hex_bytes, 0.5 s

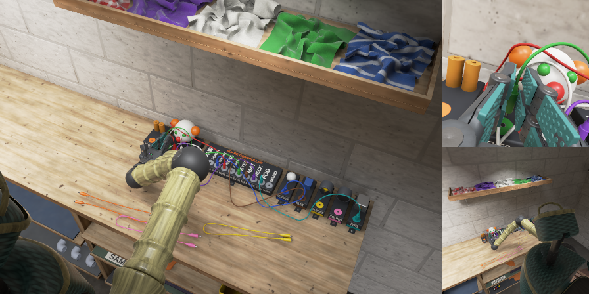R -244 1310 1210, 43 -1 90, 90 1 -43, 11. Camera 2249, 0 75 66, 100 0 0

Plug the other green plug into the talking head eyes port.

6F08097FB800800800FFC
